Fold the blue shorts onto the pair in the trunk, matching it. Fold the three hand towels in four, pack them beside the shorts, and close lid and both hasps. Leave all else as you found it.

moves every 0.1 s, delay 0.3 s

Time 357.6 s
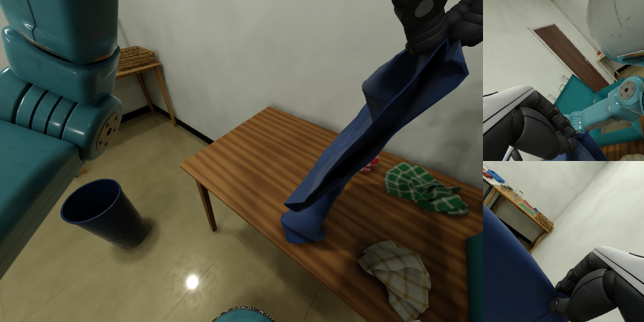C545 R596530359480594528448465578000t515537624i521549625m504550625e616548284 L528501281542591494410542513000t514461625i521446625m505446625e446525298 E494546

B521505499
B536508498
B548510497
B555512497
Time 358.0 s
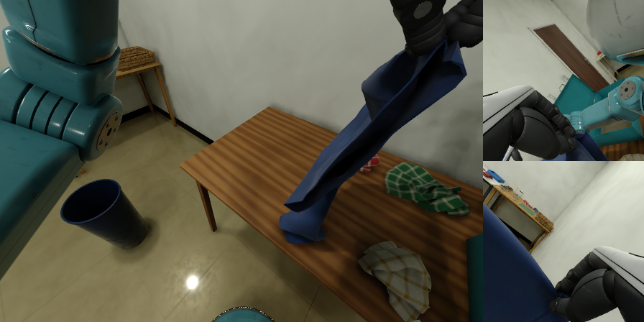C545 R596530359480594528448465578000t515537624i521549625m504550625e616548285 L528501281542591494410542514000t514461625i521446625m505446625e446526298 E494546

B556513497
B553512497
B545510497
L500499499 B533507498
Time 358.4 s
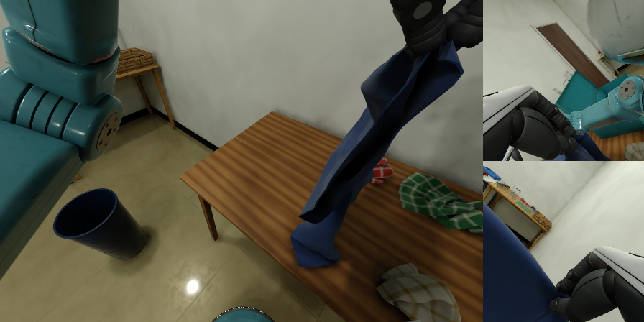C545 R596530359480594528448466578000t515537624i521549625m504550625e616548284 L528501281542591494410542513000t514461625i521446625m505446625e446525297 E494546

B519504499
hold
hold
hold
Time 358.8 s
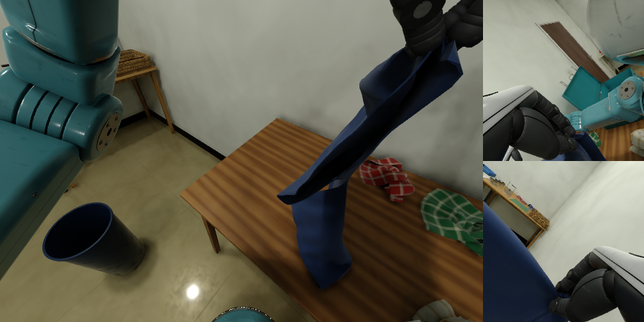C545 R596530359480594528448466578000t515537624i521549625m504550625e616548283 L528501281542591494410542513000t514461625i521446625m505446625e446525297 E494546

hold
hold
hold
hold
